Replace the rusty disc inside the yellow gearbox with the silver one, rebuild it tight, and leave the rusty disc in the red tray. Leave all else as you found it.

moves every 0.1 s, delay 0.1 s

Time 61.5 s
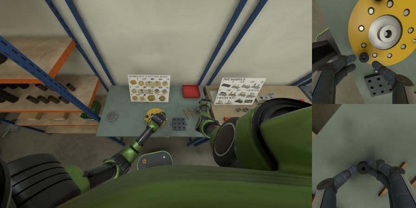C560 R616748371498600496439495421023t500476645i512516646m488516647e573645295 L512724329500600500540500591035t500527646i512475647m488475647e452656245 E489560

Rt500494500i500510500m500510500
Ri500508500m500508500
R499499499t500495501m500505500
Rt500496501
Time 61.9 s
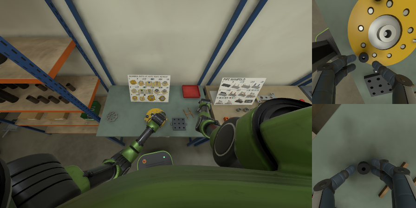C560 R616748371498600496439495421036t500471645i512524646m488525647e573645294 L512724329500600500540500591035t500527646i512475647m488475647e452656245 E489560

Rt500496501
hold
Rt500497501
hold
hold
Rt500498501
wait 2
L499500499
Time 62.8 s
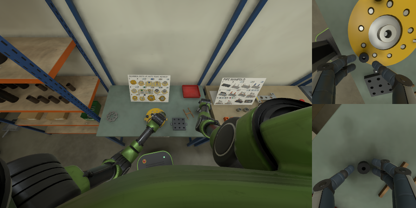C560 R616748372498600496439496421038t500470646i512525646m488525647e573645295 L512724329500600500540500591035t500527646i512475647m488475647e452656245 E489560

Rt500499500
hold
L499499499
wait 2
L499501499
L499507498
L499515498
L499520498
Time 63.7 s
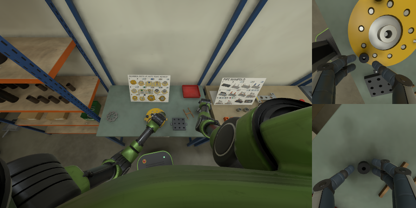C560 R616748372498600496439496421038t500470645i512525646m488525647e573645295 L511725329500600500540500591035t500527646i512475647m488475647e452656245 E489560

L499521499
L499515499
Rt500499501
hold
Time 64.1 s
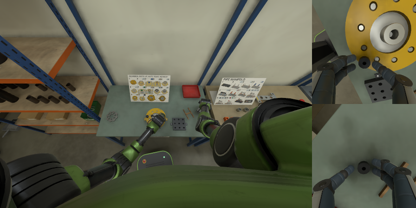C560 R616748372498600496439496421038t500470645i512525646m488525647e573645295 L511731329500600500540500591035t500527646i512475647m488475647e453655246 E489560

Lt500496500i500504500m500504500
Rt500499500 Lt500495500i500505500m500505500
Lt500495500i500505500m500505500
Lt500495500i500505500m500505500
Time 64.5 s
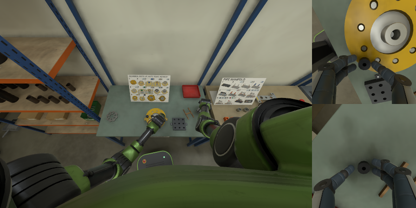C560 R616748372498600496439496421038t500470646i512525646m488525647e573645295 L511732329500600500540500591028t500523646i512478647m488478647e453655246 E489560

Lt500500499i500505500m500505500
Lt500501500i500505500m500505500
Li500505500m500505500
Li500505500m500505500
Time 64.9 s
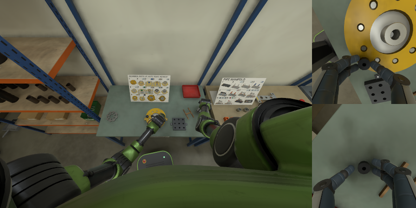C560 R616748372498600496439496421038t500470646i512525646m488525647e573645294 L511732329500600500540500591023t500523645i512483647m488483647e453655246 E489560

Lt500499500i500501500m500501500
Lt500485495i500510496m500510496
Lt500472487i500519491m500519491
Lt500465480i500527486m500527486
Rt500500501 Lt500467481
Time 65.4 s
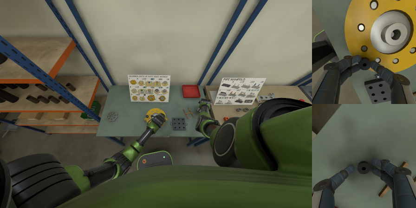C560 R616748372498600496439496421038t500470646i512525646m488525647e573645294 L511732329500600500540500591017t500520645i512486646m488486646e453655246 E489560

Rt500499500 Lm500527486
Rt500499500 Lt500468483
Rt500499500
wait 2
R499493498 L500498498500483500500
R499487498 L500498498500465500500
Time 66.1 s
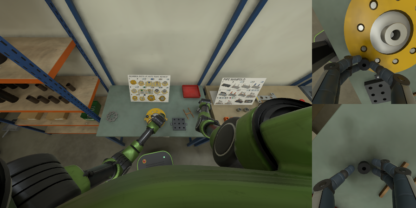C560 R616748371498600496439496421038t500470645i512525646m488525647e573645294 L511732329500600500540500592016t500520644i512486646m488486646e453655246 E489560

R499478498500503500500t500501500 L500499498501448500500
R499467497500511500500t500507498i500496499m500496499 L500499498501436500500
R498461495500523500500t500501500i500500501m500500499 L501498498502428500500
R497464494500540500500t500507498i500495499m500495499 L500498498502423501500
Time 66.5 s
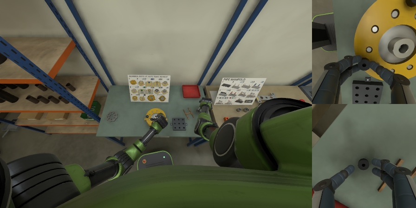C561 R616743371498600496436495423036t500471645i512525646m488525647e571647290 L511732328500600498495502600016t500520644i512487646m488486646e457655248 E489560

R496472492500554500500t500500501i500502501m500502501 L501498499501422501500
R496483492500564499500i500502500 L501498499501421502500
R497490492500569498500 L500498500500420502500
R497494492500572498500m500502500 L500498500500419502500
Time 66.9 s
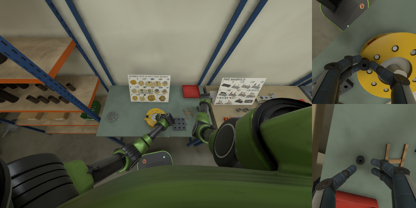C560 R614733369495600498407495465033t500474645i512524647m488524647e568649289 L512732329501600499421502562016t500520644i512487646m488486646e468650258 E489560

R497495492499573498500 L500498500500419501500
R496496491499574498500 L499498500500419501500
R496495491498573499500 L499498500499419501500
R495495490498573499500 L499498500499419501500
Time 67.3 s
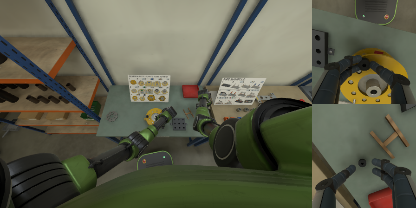C560 R613732367496600503410495543035t500473646i512525647m488525647e570644298 L512732329501600501403502477016t500520644i512487646m488486646e476643271 E489560

R496495490498573500500 L499498500498419501500
R495495489498573501500 L498498499499419500500
R495495488499573501500 L498498499499419500500
R494495488498574501500 L498498499499419500500
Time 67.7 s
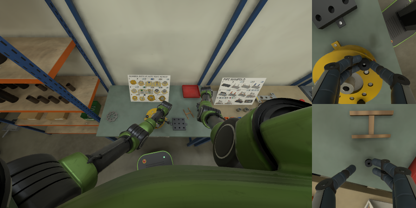C561 R612731365499600504469496595035t500473646i512525647m488526647e576636308 L511732329500600501457501410016t500520644i512487646m488486646e475639279 E489560

R494495488498574502500 L498498499499419499500
R494495489498573502500 L498498499499419499500
R494495489498573502500 L498498498499419498500
R494495490499573502500 L498498498500418498500
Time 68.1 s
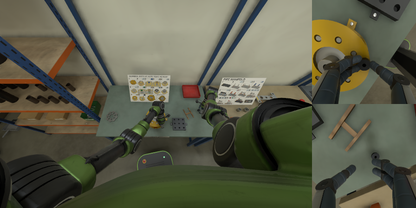C561 R610730361502600502557497582035t500473646i512525647m488526647e582635305 L511732329499600501553502415016t500520644i512487646m488486646e463647270 E489560

R494495489500573502500 L498498498500418498500
R494496489500573502500 L498498497500418499500
R494496489500571502500 L499498497500420498500
R494496491501563502500 L499498497501425498500
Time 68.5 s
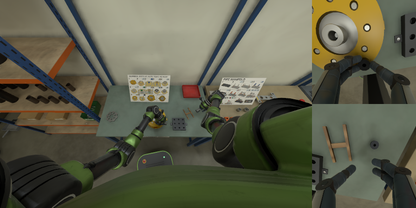C560 R609729359502600500597498525035t500473646i512525647m488526647e580642295 L511732329498600500597502478016t500520644i512487646m488486646e456652258 E489560

R495496492501554502500 L499498497501431498500
R495497493501544501500 L500498497502444498500t500483493i500513494m500515494
R497497494501535501500 L500498497502460498500t500499500i500500501m500500501
R497498496501525500500 L500498498502476499500t500501500i500499500m500498500
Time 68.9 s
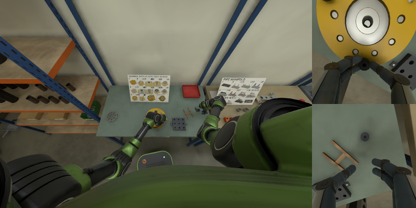C560 R608728356500600499590500457035t500473646i512525647m488526647e573650281 L511732329499600499582501558017t500521644i512486646m488486646e452655247 E489560

Lt500502500i500498500m500497500
Lt500502499i500497499m500497499
Lt500505500i500490500m500491500
Lt500507501i500489500
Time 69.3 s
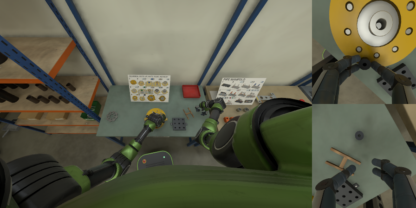C560 R608728356500600500582500442035t500473646i512525647m488526647e572651279 L511731329500600500572500569024t500524644i512483646m488483646e452655247 E489560

Lt500504501i500492500
Lt500500501i500497500
Lt500498500
R499498498
Lt500499500
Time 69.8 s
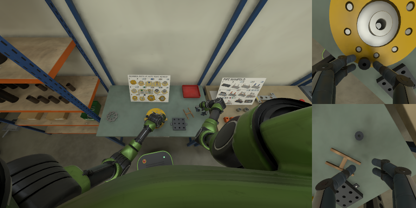C560 R608728356500600500582500442035t500473646i512525647m488526647e571651279 L511731329500600500572500569035t500527645i512474646m488475647e452655246 E489560

hold
R499499499
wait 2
L499499499500518500500
L499498499500536500500
L499497499500552500500
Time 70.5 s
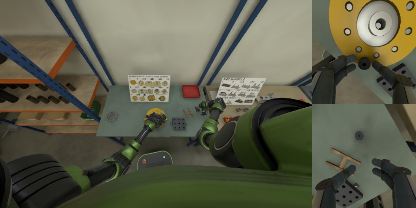C560 R607728356500600500582500443035t500473646i512525647m488526647e571651279 L511731329499600500578501563035t500527645i512474646m488475647e452655247 E489560

L500497499500563499500
L500497500500572499500
L501497501499578499500
L501497501499580499500
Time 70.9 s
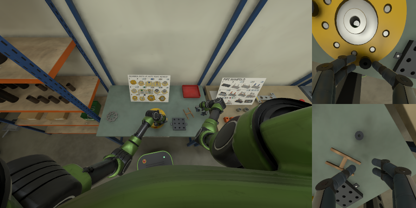C560 R607728356500600500582500443035t500473646i512525647m488526647e571651279 L511731329498600501600502498035t500527645i512474646m488475647e456653256 E489560

L501497500499581499500
L501498499498581499500
L500498499498581500500
L500498498498580500500
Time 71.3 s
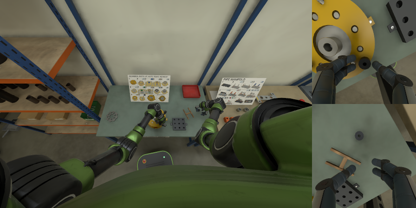C560 R607728356500600500582500443035t500473646i512525647m488526647e571651278 L511731329500600502561501421035t500527645i512474646m488475647e464647271 E489560

L499498498499580501500
L499498497499580501500
L499498497499581502500
L499498497499581502500
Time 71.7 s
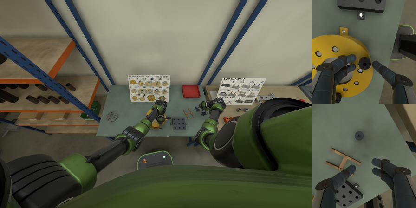C561 R607728356500600500582500443035t500473646i512525647m488526647e571651278 L511731329502600501477501403035t500527645i512474646m488475647e473640278 E489560

L499498498500581502500
L499498498501581502500
L498498498501581502500
L498499498501581502500
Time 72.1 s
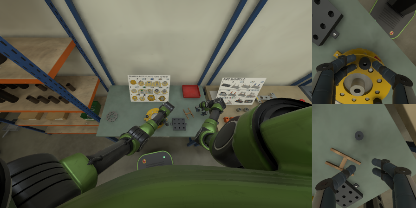C560 R607728356500600500582500443035t500473646i512525647m488526647e571651278 L512731329502600500409502458035t500527645i512474646m488475647e476642273 E489560

L498499498502581502500
L497499499502581501500
L497499499502581501500
L497499500502581501500
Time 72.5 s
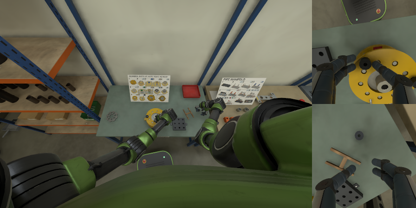C560 R607728356500600500582500443035t500473646i512525647m488526647e571651278 L512731329501600498406502534035t500527645i512474646m488475647e471648263 E489560

L498500499503581500500
L498500500503580500500
L499500500503574499500
L499500501503568499500m500501500
